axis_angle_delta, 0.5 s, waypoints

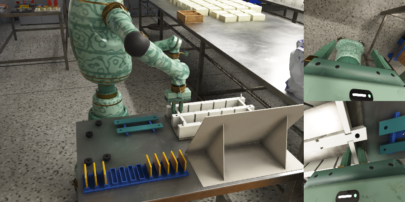R 287 -447 849, 0 -1 -100, -100 0 0, 20. L 412 13 836, 0 0 -100, 0 -100 0, 110. Base. Camera -110 -1563 1545, 21 86 -47, 97 -24 1

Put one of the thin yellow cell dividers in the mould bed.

right position: -0.7 -0.5 4.8; rotation: -0.43 -0.82 0.37 0.1
left position: 0.0 0.0 0.0
base: 0.0 0.0 0.0
